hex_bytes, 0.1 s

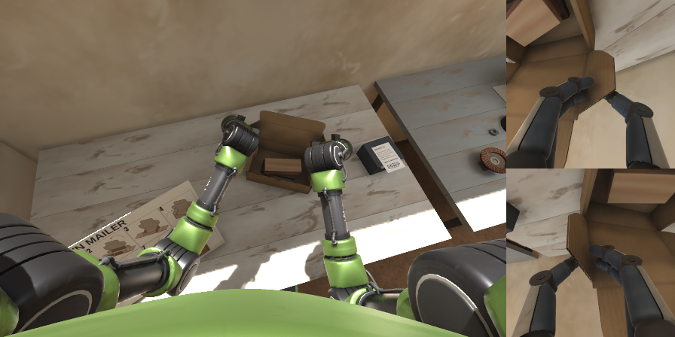R 232 714 441, -6 77 63, -100 0 -9, 10, tips 0 -18 146, 12 6 146, -12 13 146. L -9 715 504, 36 77 52, -82 1 57, 9, tips 0 18 145, 12 -4 145, -12 -12 146. Base. Camera 902, 0 90 44, 100 0 0

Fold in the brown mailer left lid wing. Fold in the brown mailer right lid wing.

8358347FE834789889FFF8008487DB8007CB7E68007CD7E68307CC8087DD79278AFFF800800800800800800800800800800800800
